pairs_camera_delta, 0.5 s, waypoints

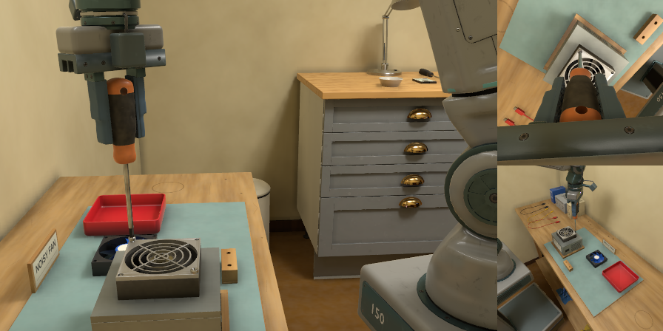R -153 -42 582, 2 96 29, 73 -21 65, 32. Camera 408, 0 -95 -30

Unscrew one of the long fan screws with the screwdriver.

position x=+3 y=-6 z=+0 rotation rx=+0.6 ry=+37.9 rz=+12.0 grip=-10
